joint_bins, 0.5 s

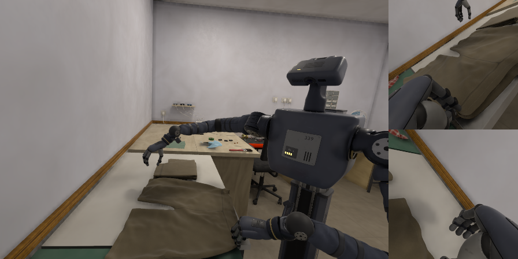R joints -55 71 50 96 76 -40 1, 435 -623 126, 14 -6 -99, 98 -16 15, 45, tips 15 17 124, 21 77 125, 4 77 125, -13 78 122, -28 80 109. L joints 13 26 -48 119 43 -52 -4, 362 -54 26, -2 -36 -93, -49 81 -31, 0, tips 11 -51 120, 21 -56 126, 4 -59 128, -13 -47 122, -28 -49 109. Torso joints 697. Base. Camera 869 265 532, -62 -76 -20, -78 62 6

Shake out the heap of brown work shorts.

174 135 90 91 201 103 13 130 128 127 128 128 130 128 128 130 128 128 129 128 128 128 128 128 128 128 128 128 128 128 0 128 128 128 128 128 128 128 128 128 128 128 128 128 128 128 128 128 128 128
